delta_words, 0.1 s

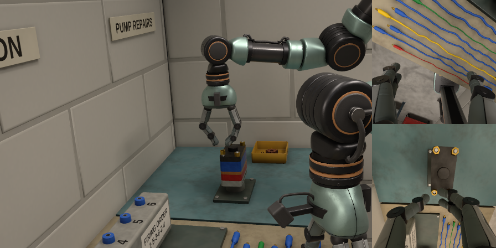R 66 352 1122, 1 100 0, 98 0 -18, 16, tips 0 -17 146, 12 16 147, -12 16 147. L 158 358 486, 0 100 0, -18 0 98, 126, tips 0 75 145, 12 -74 147, -12 -74 147. Base. Camera 521, -2 26 97, 100 8 0

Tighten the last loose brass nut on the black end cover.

R down 19 near 1 ccw 4 close 1t500499500i500501500m500500500 L right 0 B500500500
